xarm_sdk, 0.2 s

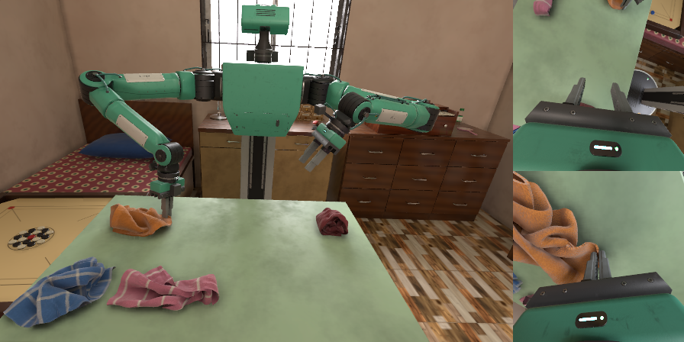R 496 -314 795, 15 -8 -99, -85 49 -17, 4. L 520 135 1009, 6 -58 -81, -99 -16 4, 50. Base. Camera 1306 -35 1320, -92 2 -40, 0 100 4
right.set_servo_cartesian([496.1, -314.0, 794.8, -170.3, 0.3, -119.9])
right.set_gripper_position(30)
left.set_servo_cartesian([520.4, 134.7, 1008.7, 177.2, -35.5, -79.4])
left.set_gripper_position(388)
base.move(0.0, 0.0, 0.0)

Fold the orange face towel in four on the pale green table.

right.set_servo_cartesian([500.3, -311.3, 826.7, -170.6, 0.2, -119.8])
right.set_gripper_position(0)
left.set_servo_cartesian([521.0, 134.3, 1008.4, 177.2, -35.4, -79.4])
base.move(0.0, -0.1, 0.0)
